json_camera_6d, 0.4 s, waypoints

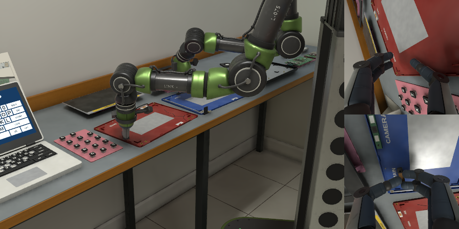R 36 -89 1684, 0 92 39, 68 28 -67, 0, tips 0 -8 129, 12 10 132, -12 5 128. L -161 33 1381, -16 30 94, 14 95 -28, 36, tips 0 27 146, 12 -26 146, -12 -26 146. Base. Camera 605, -1 -92 -39
{"right": {"position": [0.036, -0.089, 1.684], "rotation": [0.731, -0.268, 0.628, 0.682, 0.285, -0.673], "gripper": 0.000, "thumb": [0.000, -0.008, 0.129], "index": [0.012, 0.010, 0.132], "middle": [-0.012, 0.005, 0.128]}, "left": {"position": [-0.161, 0.033, 1.381], "rotation": [0.977, -0.085, 0.196, 0.139, 0.949, -0.284], "gripper": 0.036, "thumb": [0.000, 0.027, 0.146], "index": [0.012, -0.026, 0.146], "middle": [-0.012, -0.026, 0.146]}, "base": [0.000, 0.000, 0.000]}

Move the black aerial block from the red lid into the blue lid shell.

{"right": {"position": [0.035, -0.096, 1.681], "rotation": [0.731, -0.270, 0.627, 0.683, 0.283, -0.674], "gripper": 0.000, "thumb": [0.000, -0.005, 0.126], "index": [0.012, 0.004, 0.129], "middle": [-0.012, 0.006, 0.128]}, "left": {"position": [-0.160, 0.043, 1.384], "rotation": [0.977, -0.090, 0.194, 0.143, 0.948, -0.283], "gripper": 0.065, "thumb": [0.000, 0.055, 0.147], "index": [0.012, -0.026, 0.146], "middle": [-0.012, -0.026, 0.146]}, "base": [0.000, 0.000, 0.000]}
